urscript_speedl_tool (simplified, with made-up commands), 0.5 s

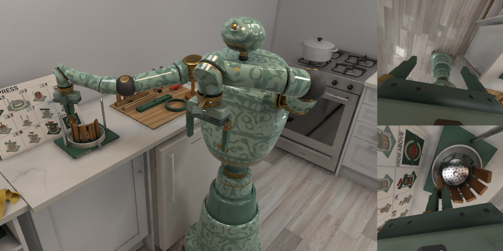R -542 751 1310, -1 100 0, 99 1 -13, 9. L 63 515 770, 0 100 0, -79 0 61, 110. Base. Camera 894, 1 52 85, 100 -2 0

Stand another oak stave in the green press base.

right: speedl(in_tool([0.002, 0.001, 0.049, -0.01, 0.00, -0.01]), a=5)
right: rq_move(255)
left: speedl(in_tool([0.000, 0.000, 0.000, 0.00, 0.00, 0.00]), a=5)
left: rq_move(0)
set_base([0.000, 0.000, 0.000])
